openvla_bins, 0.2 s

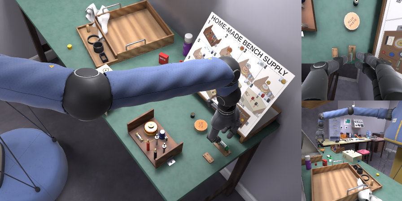R 273 132 1220, 11 58 81, 81 -53 26, 21, tips 0 -22 177, 15 21 178, -15 21 178. Base. Camera 1159, 0 -59 -80

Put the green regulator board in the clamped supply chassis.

131 132 134 128 126 128 34 128 128 128 128 128 128 128 128 128 128 128 128
